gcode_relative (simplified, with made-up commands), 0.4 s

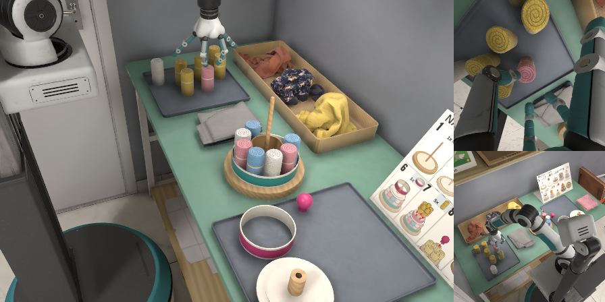R 582 239 924, -1 0 -100, -5 -100 1, 60, tips 0 -38 146, 113 -37 129, 22 31 146, -22 31 146, -113 -36 129. Base. Camera 91 -933 1574, 34 69 -65, 91 -42 3

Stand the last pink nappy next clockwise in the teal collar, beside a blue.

G91 G1 X0.9 Y13.1 Z-14.2 A-0.1 B-0.1 C-0.7 S60.0
